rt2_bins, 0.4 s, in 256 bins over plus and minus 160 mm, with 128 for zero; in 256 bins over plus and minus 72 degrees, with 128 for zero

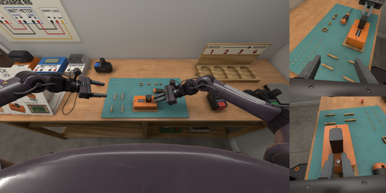R 452 -69 968, 0 82 -57, 100 0 0, 14. L 472 233 1041, 27 -74 -61, -94 -34 0, 73. Base. Head 0 58. Camera 124 1 1529, 53 0 -85, 0 -100 0

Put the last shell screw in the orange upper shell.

0 131 127 140 128 128 126 222 128 128 128 128 128 128 86 128 128 128 128 128
